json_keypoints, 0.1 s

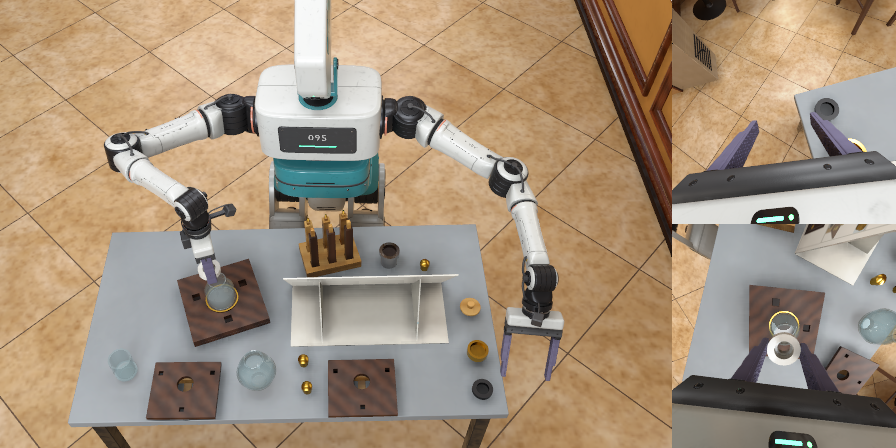R 443 -268 180, 1 0 -100, 94 33 0, 57. L 650 535 71, 50 -4 -86, -7 -100 0, 96. Base. Camera 1439 137 1655, -62 -5 -79, -5 100 -2
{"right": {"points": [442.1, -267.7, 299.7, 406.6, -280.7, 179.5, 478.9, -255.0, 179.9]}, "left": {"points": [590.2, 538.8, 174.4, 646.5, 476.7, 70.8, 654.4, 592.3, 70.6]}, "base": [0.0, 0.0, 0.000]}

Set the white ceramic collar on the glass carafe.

{"right": {"points": [438.3, -259.4, 283.6, 406.5, -269.7, 163.5, 470.0, -247.8, 163.6]}, "left": {"points": [590.2, 538.7, 174.5, 646.5, 476.6, 70.9, 654.4, 592.2, 70.7]}}
